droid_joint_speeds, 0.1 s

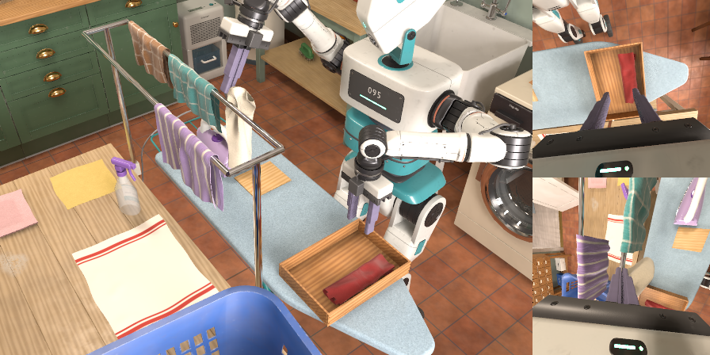R joints 140 6 -112 42 -62 97 126, 583 -124 1372, 43 -4 -90, -90 8 -43, 2. L joints 126 46 -114 100 -66 89 43, 450 240 1089, -1 -1 -100, 8 100 -1, 53. Torso joints 397. Base. Camera 1276 843 2102, -49 -58 -66, -76 65 -1

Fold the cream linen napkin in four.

[0.00, 0.00, 0.00, 0.00, 0.00, 0.00, 0.00, 0.96, 0.00, 0.00, 0.00, 0.00, 0.00, 0.00, 0.00, 0.58, 0.000, 0.000, 0.000, 0.00]
